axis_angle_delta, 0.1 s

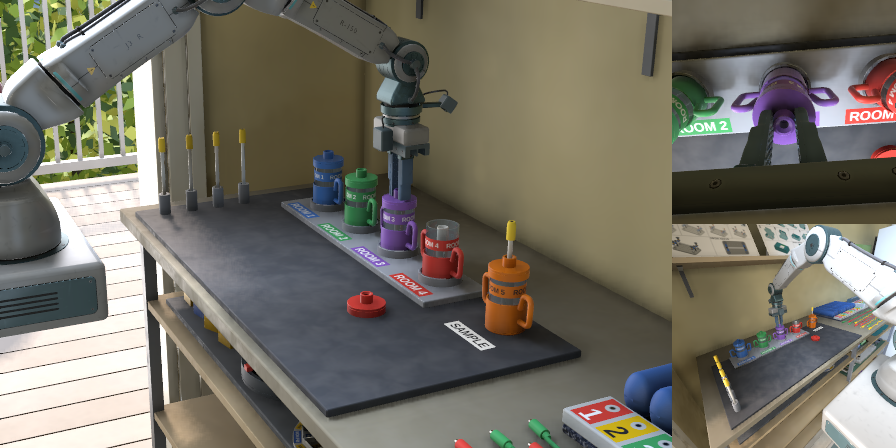R 701 -16 134, 1 0 -100, 2 -100 0, 19. Base. Camera -118 -1502 656, 40 86 -33, 91 -42 0

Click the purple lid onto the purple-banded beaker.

position: 0.0 0.0 -0.1; gripper: 1.1
base: 0.0 0.0 0.0
